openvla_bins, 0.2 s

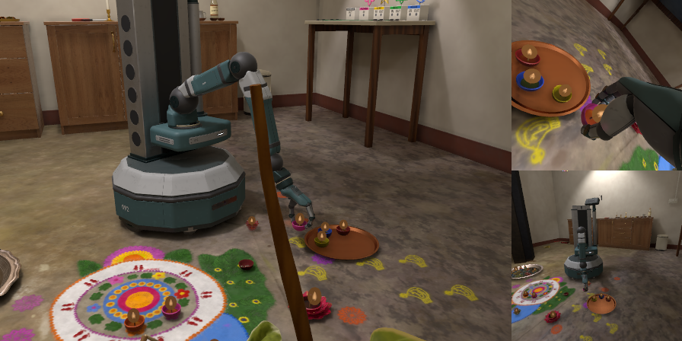R 162 185 1609, 1 95 32, 80 19 -57, 46, tips 15 17 124, 22 77 126, 4 79 126. Base. Camera 815, 0 -95 -32

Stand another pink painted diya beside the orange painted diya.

86 132 115 128 146 135 84 128 128 128 128 128 128 128 128 128 128 128 128
